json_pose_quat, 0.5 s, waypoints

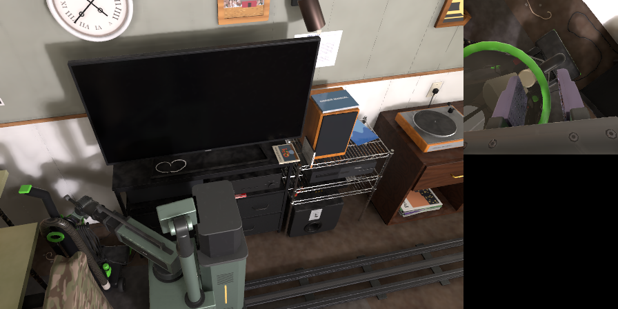R 519 -410 609, 44 -26 -86, -51 -86 0, 40. Base. Camera -87 775 2133, -14 -69 -71, -98 20 0
{"arm": {"position": [0.519, -0.410, 0.609], "rotation": [0.068, 0.930, -0.256, 0.254], "gripper": 0.040}, "base": [0.000, 0.000, 0.000]}

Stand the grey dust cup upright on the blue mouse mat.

{"arm": {"gripper": 0.000}}
